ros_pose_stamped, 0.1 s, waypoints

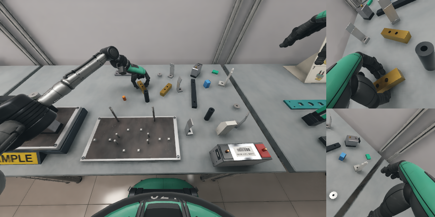R 493 -438 274, -1 1 -100, 98 18 0, 96, tips 15 -12 123, 21 106 124, 4 106 125, -13 107 122, -28 104 102. L 623 124 25, 0 1 -100, -48 88 1, 36, tips 15 -21 124, 24 -72 125, 6 -72 125, -10 -40 66, -21 -39 60. Base. Head 0 45. Camera 136 0 435, 61 0 -79, 0 -100 0
right_pose: {position: {x: 0.4929, y: -0.4378, z: 0.2741}, orientation: {x: -0.640, y: -0.769, z: -0.001, w: 0.005}}
right_gripper: {position: 0.0960}
right_thumb: {thumb_x: 0.0150, thumb_y: -0.0120, thumb_z: 0.1231}
right_index: {index_x: 0.0211, index_y: 0.1057, index_z: 0.1242}
right_middle: {middle_x: 0.0040, middle_y: 0.1063, middle_z: 0.1253}
right_ring: {ring_x: -0.0125, ring_y: 0.1068, ring_z: 0.1216}
right_little: {little_x: -0.0282, little_y: 0.1044, little_z: 0.1022}
left_pose: {position: {x: 0.6226, y: 0.1239, z: 0.0252}, orientation: {x: 0.246, y: -0.969, z: -0.004, w: 0.000}}
left_gripper: {position: 0.0356}
left_thumb: {thumb_x: 0.0151, thumb_y: -0.0214, thumb_z: 0.1241}
left_index: {index_x: 0.0236, index_y: -0.0723, index_z: 0.1252}
left_middle: {middle_x: 0.0060, middle_y: -0.0716, middle_z: 0.1253}
left_ring: {ring_x: -0.0098, ring_y: -0.0403, ring_z: 0.0662}
left_little: {little_x: -0.0215, little_y: -0.0388, little_z: 0.0597}
base: {forward: 0.0000, left: 0.0000, turn_left: 0.000}
head: {pan: 0.001, tilt: 0.780}

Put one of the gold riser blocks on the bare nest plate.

right_pose: {position: {x: 0.4936, y: -0.4376, z: 0.2745}, orientation: {x: -0.638, y: -0.770, z: -0.003, w: -0.003}}
right_thumb: {thumb_x: 0.0149, thumb_y: -0.0119, thumb_z: 0.1231}
right_index: {index_x: 0.0211, index_y: 0.1056, index_z: 0.1243}
right_middle: {middle_x: 0.0039, middle_y: 0.1062, middle_z: 0.1253}
right_ring: {ring_x: -0.0126, ring_y: 0.1067, ring_z: 0.1216}
right_little: {little_x: -0.0282, little_y: 0.1043, little_z: 0.1022}
left_pose: {position: {x: 0.6229, y: 0.1233, z: 0.0258}, orientation: {x: 0.246, y: -0.969, z: -0.004, w: 0.000}}
left_gripper: {position: 0.0255}
left_thumb: {thumb_x: 0.0151, thumb_y: -0.0254, thumb_z: 0.1241}
left_index: {index_x: 0.0236, index_y: -0.0663, index_z: 0.1252}
left_middle: {middle_x: 0.0060, middle_y: -0.0648, middle_z: 0.1253}
left_ring: {ring_x: -0.0106, ring_y: -0.0403, ring_z: 0.0663}
left_little: {little_x: -0.0204, little_y: -0.0389, little_z: 0.0598}
base: {forward: 0.0001, left: 0.0004, turn_left: 0.000}
head: {pan: 0.010, tilt: 0.775}
